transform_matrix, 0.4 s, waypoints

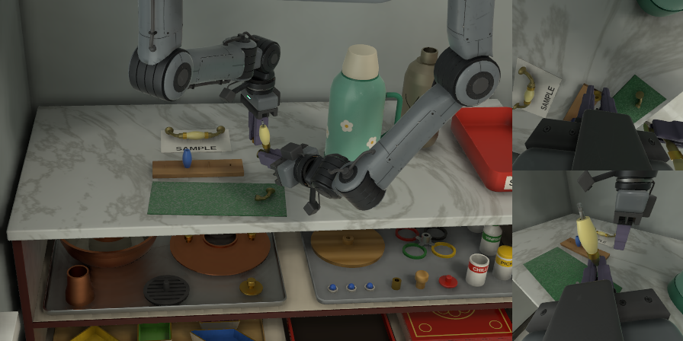R 218 58 107, 75 62 -24, 67 -72 20, 7. L 343 80 85, 2 0 -100, -89 -45 -1, 15. Base. Camera -1371 81 1043, 85 0 -52, 2 -100 3
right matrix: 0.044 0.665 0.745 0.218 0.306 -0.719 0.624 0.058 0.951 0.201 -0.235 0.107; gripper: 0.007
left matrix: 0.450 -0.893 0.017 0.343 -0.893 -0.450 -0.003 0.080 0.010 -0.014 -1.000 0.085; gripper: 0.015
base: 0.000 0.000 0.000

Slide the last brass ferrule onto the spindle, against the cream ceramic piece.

right matrix: 0.044 0.665 0.746 0.218 0.306 -0.719 0.624 0.058 0.951 0.201 -0.235 0.107; gripper: 0.000
left matrix: 0.446 -0.890 0.093 0.261 -0.889 -0.453 -0.066 0.078 0.101 -0.053 -0.993 0.209; gripper: 0.010
